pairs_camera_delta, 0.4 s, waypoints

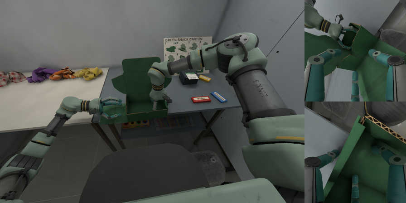R 38 29 643, 6 68 73, -99 14 -5, 92, tips 0 -52 147, 53 22 146, -46 26 146. L -191 31 587, 96 4 27, 3 97 -25, 76, tips 0 46 147, 40 -23 146, -39 -23 146. Base. Head -8 46. Camera 1303, 0 -69 -72

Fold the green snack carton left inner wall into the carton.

R: position x=+4 y=+9 z=+8 rotation rx=+0.3 ry=+0.9 rz=-0.8 grip=-14 thumb thumb_x=+0 thumb_y=+0 thumb_z=+0 index index_x=-10 index_y=+2 index_z=+1 middle middle_x=+1 middle_y=-1 middle_z=+0 | L: position x=+0 y=+0 z=+2 rotation rx=-0.1 ry=+0.2 rz=+0.4 grip=+1 thumb thumb_x=+0 thumb_y=+1 thumb_z=+0 index index_x=+0 index_y=+0 index_z=+0 middle middle_x=+0 middle_y=+0 middle_z=+0 | base forward=+1 left=+1 turn_left=+0.0
